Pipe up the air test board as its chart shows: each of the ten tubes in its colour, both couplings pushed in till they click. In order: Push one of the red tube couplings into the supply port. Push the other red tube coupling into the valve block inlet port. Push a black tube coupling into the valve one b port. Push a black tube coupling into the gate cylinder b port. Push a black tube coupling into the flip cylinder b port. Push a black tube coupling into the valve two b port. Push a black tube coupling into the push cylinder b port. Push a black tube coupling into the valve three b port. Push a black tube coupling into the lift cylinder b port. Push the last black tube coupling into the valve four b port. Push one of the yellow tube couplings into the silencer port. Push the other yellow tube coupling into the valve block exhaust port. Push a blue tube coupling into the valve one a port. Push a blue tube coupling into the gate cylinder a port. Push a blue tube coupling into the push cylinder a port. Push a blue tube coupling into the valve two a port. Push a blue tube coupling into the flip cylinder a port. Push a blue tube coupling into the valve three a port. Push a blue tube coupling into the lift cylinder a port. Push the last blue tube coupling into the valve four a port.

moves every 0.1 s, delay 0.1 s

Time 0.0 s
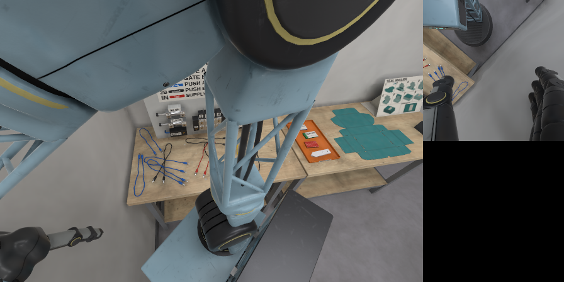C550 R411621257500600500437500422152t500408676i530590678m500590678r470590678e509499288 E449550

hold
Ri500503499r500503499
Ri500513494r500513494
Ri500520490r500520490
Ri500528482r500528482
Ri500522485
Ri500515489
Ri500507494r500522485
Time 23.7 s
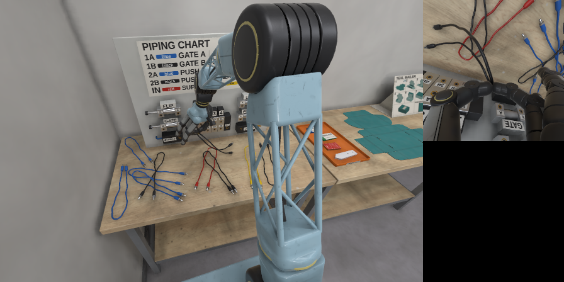C539 R484631430484598513418494444000t500487659i530594676m500506662r470595676e524515320 E484540

R538463506494503495500
R539463507494504495500
R540464507494507495500
R541465507495509496500
R542466507495512497500r500499500e503501502
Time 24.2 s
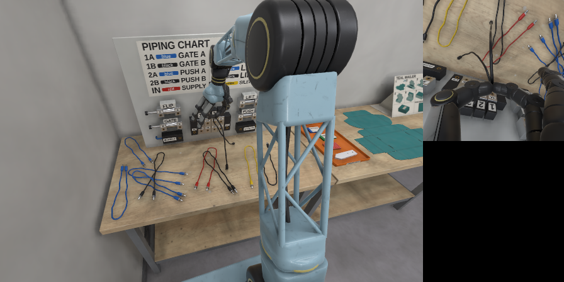C539 R506611433492600505412495453000t500487659i530594676m500506662r470595676e529514319 E484540

R543467506495514497500
R542469506496517497500
R544470505497520498500
R547472505497523499500
R547476505498525499500m500470476
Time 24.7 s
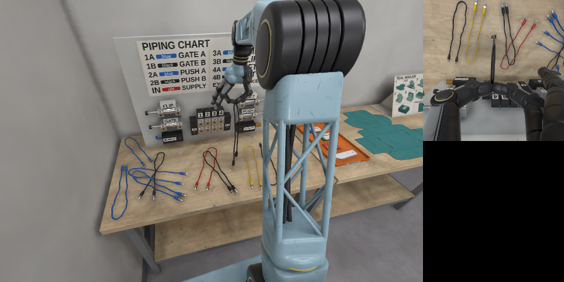C539 R530594436496600500401496486000t500487659i530594676m500506662r470594677e532514321 E484540

R547480506499526499500t500519486
R549483506499528499500
R550486508500528500500
R550490509500527500500
R551492509500527499500
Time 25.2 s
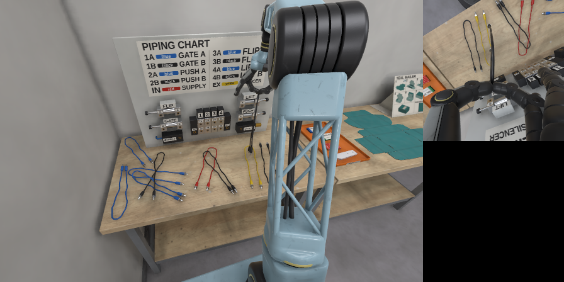C539 R556585440496600501407496537000t500487659i530594676m500506662r470594677e538516326 E484540

R551495511500527499500
R552498513500526500500
R553500513500525500500
R552500514500525500500e514517526
R550500514500524499500e515520528
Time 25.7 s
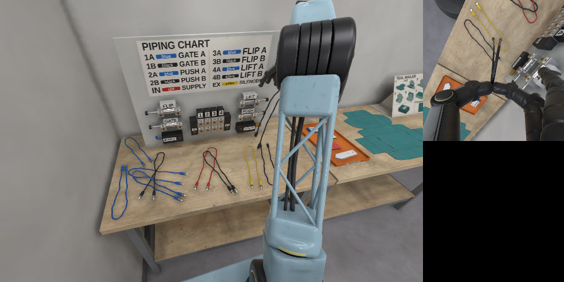C539 R585584447497600502437496577000t500487659i530594676m500506662r470594677e545524338 E484540

R546501518500522499500
R542501521500520500500
R537500526501518500500
R530501529501516499500
R520501526500511499500
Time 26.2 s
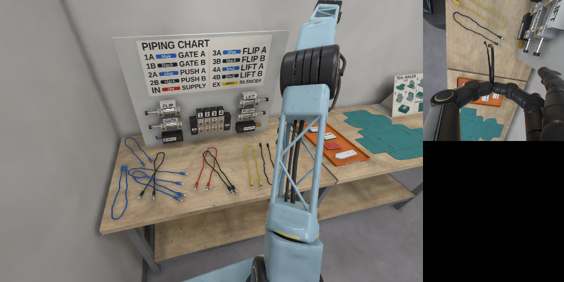C539 R607583460498600503469496595000t500487659i530594676m500506662r470594677e558540356 E484540

R512501521500506500500
R508500517501504500500
R507500516501504500500
R506501516500504500500
R504502512
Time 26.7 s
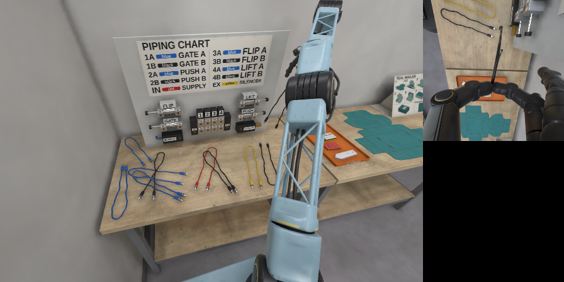C539 R612584470500600503479497598000t500487659i530594676m500506662r470594676e572560369 E484540

R502503506500501501500e528543515
hold
hold
Rt500518487m500471477
R499500499t500515490i500497501m500476483r500498501
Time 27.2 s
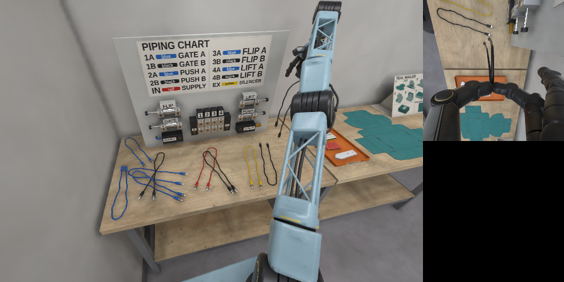C539 R613585471499600504480496598000t500487659i530594676m500506662r470594676e579571373 E484540

Rt500512492i500495502m500481487r500495502
Rt500510494i500497501m500483489r500497501
Ri500500501r500499500
Ri500502499r500502499
Rt500511493i500502499r500503499
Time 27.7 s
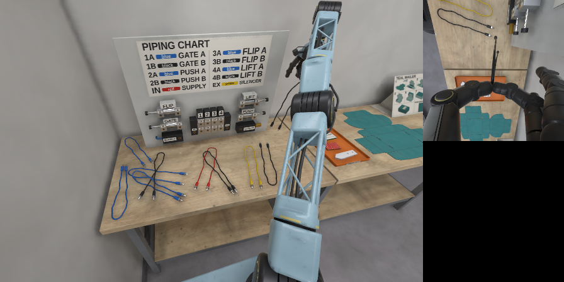C539 R613585471499600503480496598000t500487660i530592677m500506663r470591677e579572373 E484540

R500500500i500502499
R500500501r500502499
Re502505500
Re505508501
R501501500m500482488e501504500
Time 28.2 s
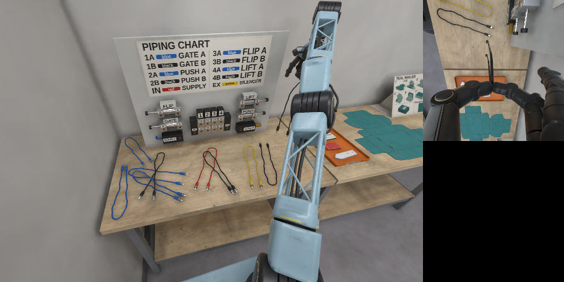C539 R613585471499600504480496598000t500487660i530594676m500507663r470594676e580573374 E484540

Rm500483488e498500499
Re499500499
Re500500499
Re500501499
Re501500498
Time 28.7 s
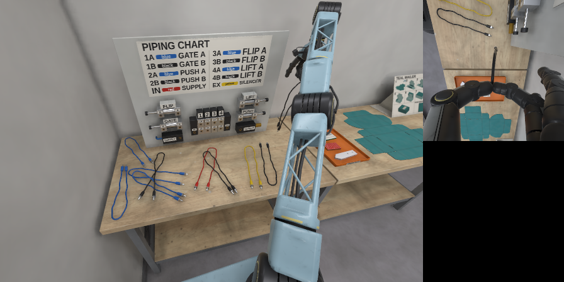C539 R613585471499600503480496598000t500487660i530594676m500507663r470594676e579573374 E484540

Re500500499
Rm500482488e499500499
Rm500483488e499500499
Re500501499
Re500501499
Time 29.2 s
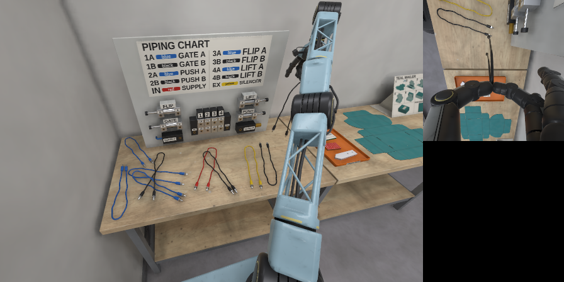C539 R613585471499600504480496598000t500487660i530594676m500507663r470594676e580573374 E484540

Re499500499
Re499500499
Re499500499
Re500501499
Re500501499
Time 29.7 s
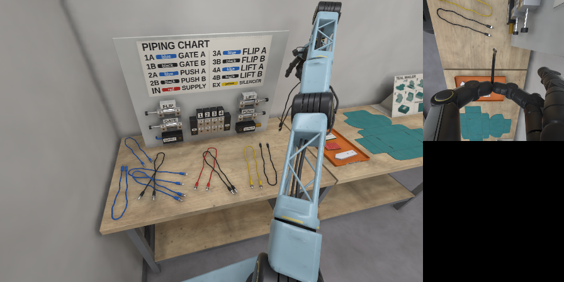C539 R613585471499600504480496598000t500487660i530594676m500507663r470594676e579573374 E484540

Re499500499
Re499500499
Re500500499
Re500501499
Re500501499
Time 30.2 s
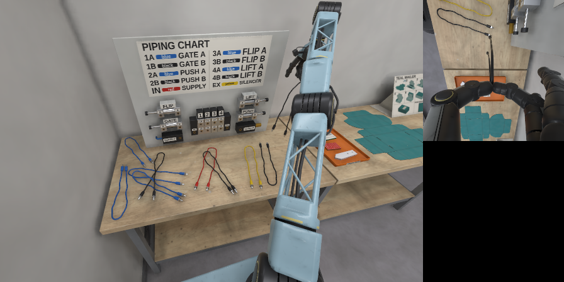C539 R613585471499600503480496598000t500487660i530594676m500507663r470594676e579573374 E484540

Re501500498
Re499500499
Re499500499
Re499500499
hold
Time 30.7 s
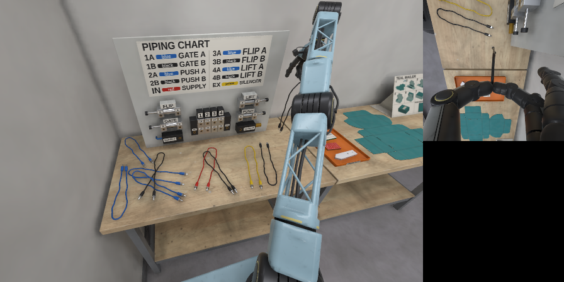C539 R613585471499600503480496598000t500487660i530594676m500507663r470594676e579573374 E484540

hold
hold
hold
hold
hold
